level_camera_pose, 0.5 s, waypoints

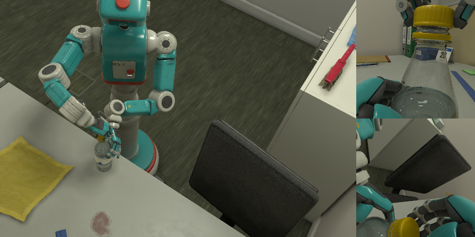R -126 1077 717, 0 100 0, 100 0 0, 24, tips 9 14 82, 14 48 83, 2 47 83, -8 42 80, -18 43 72. L -123 1169 709, -53 47 -71, -73 18 66, 49, tips 12 7 81, 14 -53 83, 3 -52 84, -8 -51 81, -20 -71 66. Camera 2029, 9 80 60, 99 -11 0
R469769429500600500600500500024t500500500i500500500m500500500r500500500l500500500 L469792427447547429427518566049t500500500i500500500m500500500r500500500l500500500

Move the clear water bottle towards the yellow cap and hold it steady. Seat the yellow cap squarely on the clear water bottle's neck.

R468770430499600500557501418008t502517495i500489497m500494498r500501500 L469793427447547430427517566035t497482502i500509499m500512497r500504499
